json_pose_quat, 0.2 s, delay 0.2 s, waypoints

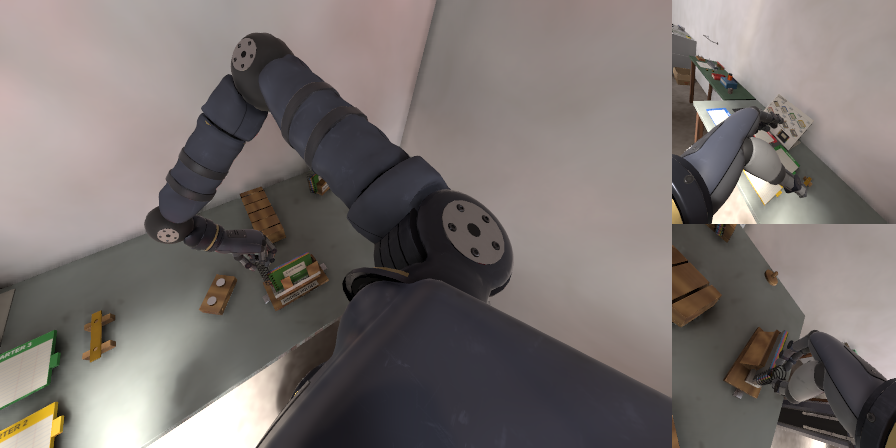R 407 -191 975, -24 11 -97, -44 -90 1, 19, tips 15 29 124, 24 63 125, 6 62 126, -10 42 56, -22 41 51. L 360 400 1288, 66 -62 -43, -73 -66 -17, 96, tips 15 12 123, 21 -106 124, 4 -106 125, -13 -107 122, -28 -104 102. Base. Head -57 52. Camera 91 -63 1490, 34 -52 -78, -84 -54 0
{"right": {"position": [0.407, -0.191, 0.975], "rotation": [0.027, -0.965, 0.225, 0.129], "gripper": 0.019, "thumb": [0.015, 0.029, 0.124], "index": [0.024, 0.063, 0.125], "middle": [0.006, 0.062, 0.126], "ring": [-0.010, 0.042, 0.056], "little": [-0.022, 0.041, 0.051]}, "left": {"position": [0.360, 0.400, 1.288], "rotation": [0.149, 0.752, -0.386, 0.514], "gripper": 0.096, "thumb": [0.015, 0.012, 0.123], "index": [0.021, -0.106, 0.124], "middle": [0.004, -0.106, 0.125], "ring": [-0.013, -0.107, 0.122], "little": [-0.028, -0.104, 0.102]}, "base": [0.000, 0.000, 0.000], "head": [-0.998, 0.902]}

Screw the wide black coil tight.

{"right": {"position": [0.407, -0.192, 0.975], "rotation": [0.056, -0.991, -0.001, 0.120], "gripper": 0.031, "thumb": [0.015, 0.022, 0.124], "index": [0.024, 0.070, 0.125], "middle": [0.006, 0.071, 0.126], "ring": [-0.009, 0.041, 0.057], "little": [-0.021, 0.041, 0.052]}, "left": {"position": [0.360, 0.399, 1.288]}, "head": [-0.996, 0.901]}
